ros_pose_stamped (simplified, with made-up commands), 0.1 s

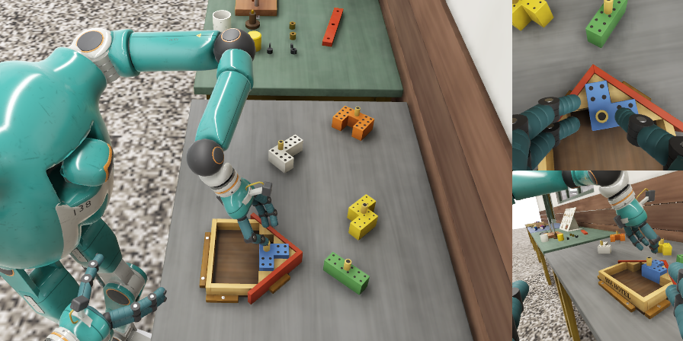R 361 -182 162, 13 99 -7, 99 -13 -6, 126, tips 0 -75 146, 12 74 147, -12 74 147. L 539 68 108, 49 13 -86, 17 -98 -5, 32, tips 0 25 146, 12 -24 147, -12 -24 147. Base. Camera 810 -618 1033, -28 65 -71, 92 39 0
right_pose: {position: {x: 0.3605, y: -0.1821, z: 0.1618}, orientation: {x: -0.564, y: -0.465, z: -0.499, w: 0.466}}
right_gripper: {position: 0.1261}
right_thumb: {thumb_x: 0.0000, thumb_y: -0.0749, thumb_z: 0.1456}
right_index: {index_x: 0.0115, index_y: 0.0736, index_z: 0.1467}
right_middle: {middle_x: -0.0115, middle_y: 0.0736, middle_z: 0.1467}
left_pose: {position: {x: 0.5393, y: 0.0681, z: 0.1075}, orientation: {x: -0.961, y: -0.075, z: -0.261, w: 0.048}}
left_gripper: {position: 0.0321}
left_thumb: {thumb_x: 0.0000, thumb_y: 0.0251, thumb_z: 0.1455}
left_index: {index_x: 0.0115, index_y: -0.0240, index_z: 0.1470}
left_middle: {middle_x: -0.0115, middle_y: -0.0242, middle_z: 0.1466}
base: {forward: 0.0000, left: 0.0000, turn_left: 0.000}

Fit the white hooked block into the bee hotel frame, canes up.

right_pose: {position: {x: 0.3603, y: -0.1815, z: 0.1618}, orientation: {x: -0.565, y: -0.465, z: -0.498, w: 0.466}}
left_pose: {position: {x: 0.5325, y: 0.0940, z: 0.1168}, orientation: {x: -0.964, y: -0.020, z: -0.263, w: 0.034}}
left_gripper: {position: 0.0326}
left_thumb: {thumb_x: 0.0000, thumb_y: 0.0252, thumb_z: 0.1455}
left_middle: {middle_x: -0.0115, middle_y: -0.0248, middle_z: 0.1466}
base: {forward: 0.0001, left: 0.0000, turn_left: 0.000}
